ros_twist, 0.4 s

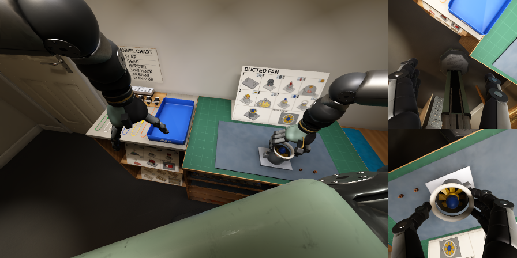R 292 -477 958, 0 0 -100, 68 74 0, 82, tips 0 -51 145, 23 43 147, 0 49 146, -23 43 147. L 405 68 1121, 0 0 -100, 0 -100 0, 126, tips 0 76 145, 23 -74 147, 0 -74 147, -23 -74 147. Base. Camera 125 -23 1469, 59 -17 -79, -28 -96 0

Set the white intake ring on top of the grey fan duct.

right_twist: {linear: {x: 0.002, y: 0.000, z: -0.004}, angular: {x: 0.00, y: 0.00, z: 0.00}}
right_gripper: {position: 0.068}
right_thumb: {thumb_x: 0.000, thumb_y: 0.000, thumb_z: 0.000}
right_index: {index_x: 0.000, index_y: 0.000, index_z: 0.000}
right_middle: {middle_x: 0.000, middle_y: 0.000, middle_z: 0.000}
right_ring: {ring_x: 0.000, ring_y: 0.000, ring_z: 0.000}
left_twist: {linear: {x: 0.001, y: -0.001, z: 0.000}, angular: {x: 0.00, y: 0.00, z: 0.00}}
left_gripper: {position: 0.126}
left_thumb: {thumb_x: 0.000, thumb_y: 0.000, thumb_z: 0.000}
left_index: {index_x: 0.000, index_y: 0.000, index_z: 0.000}
left_middle: {middle_x: 0.000, middle_y: 0.000, middle_z: 0.000}
left_ring: {ring_x: 0.000, ring_y: 0.000, ring_z: 0.000}
cmd_vel: {linear: {x: 0.000, y: 0.000}, angular: {z: 0.000}}
